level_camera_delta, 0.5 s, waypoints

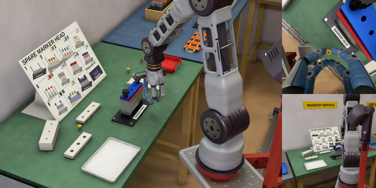R 48 983 1412, 1 100 -1, -43 1 90, 8, tips 18 -12 146, 18 12 146, -18 5 146, -18 -6 146. Base. Camera 1078, 0 56 83, 100 0 0

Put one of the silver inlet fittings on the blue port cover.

R419432530500434500492t500510496i500485494m500486493r500513494 B500500500
